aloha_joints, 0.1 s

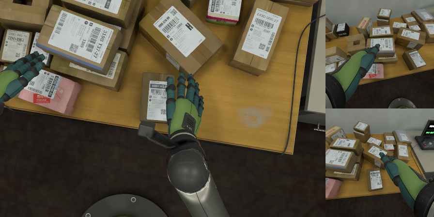R joints 54 11 -35 88 31 -90 68, 655 -20 250, -1 51 -86, 94 -28 -18, 28, tips 56 104 75, 26 141 100, 5 153 102, -17 145 98, -40 123 85. L joints 61 51 -45 96 70 -80 60, 606 251 273, -11 -49 -87, -94 -24 25, 28, tips 55 -104 74, 27 -141 101, 5 -153 102, -17 -145 97, -40 -123 85. Camera 602 -44 1048, 7 2 -100, 27 -96 0
[1.068, 0.898, -0.789, 1.670, 1.217, -1.392, 1.040, 0.29, 0.055, -0.104, 0.074, 0.027, -0.141, 0.101, 0.005, -0.153, 0.102, -0.017, -0.145, 0.097, -0.040, -0.123, 0.085, 0.948, 0.194, -0.615, 1.531, 0.543, -1.562, 1.187, 0.29, 0.056, 0.104, 0.075, 0.026, 0.141, 0.100, 0.005, 0.153, 0.102, -0.017, 0.145, 0.098, -0.040, 0.123, 0.085]

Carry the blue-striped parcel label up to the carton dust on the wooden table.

[1.049, 0.861, -0.743, 1.496, 1.297, -1.334, 1.041, 0.30, 0.055, -0.104, 0.074, 0.027, -0.144, 0.096, 0.005, -0.153, 0.102, -0.017, -0.145, 0.097, -0.040, -0.123, 0.085, 0.986, 0.132, -0.688, 1.432, 0.572, -1.433, 1.419, 0.30, 0.056, 0.104, 0.075, 0.027, 0.144, 0.096, 0.005, 0.153, 0.102, -0.017, 0.145, 0.098, -0.040, 0.123, 0.085]
